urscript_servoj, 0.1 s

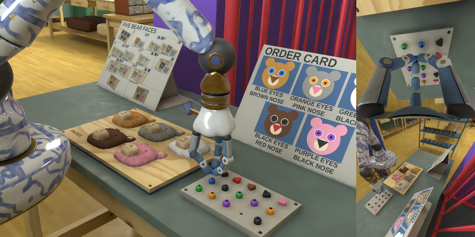R joints 33 36 -14 102 11 43 -16, 402 -328 69, 0 -1 -100, 80 -60 1, 9, tips 0 -12 146, 11 6 146, -11 6 146. Torso joints 580. Base. Camera -158 -793 488, 64 66 -38, 72 -69 0
servoj([0.5710, 0.6330, -0.2481, 1.7763, 0.2002, 0.7487, -0.2727])
rq_move(238)
set_thumb([0.000, -0.012, 0.146])
set_index([0.011, 0.006, 0.146])
set_middle([-0.011, 0.006, 0.146])
set_torso([0.580])
set_base([0.000, 0.000, 0.0000])

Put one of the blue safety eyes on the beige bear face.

servoj([0.4449, 0.5688, -0.2496, 1.8785, 0.1914, 0.7180, -0.1557])
rq_move(255)
set_thumb([0.000, 0.002, 0.138])
set_index([-0.006, -0.003, 0.135])
set_middle([0.006, -0.004, 0.134])
set_base([0.000, 0.000, -0.0001])
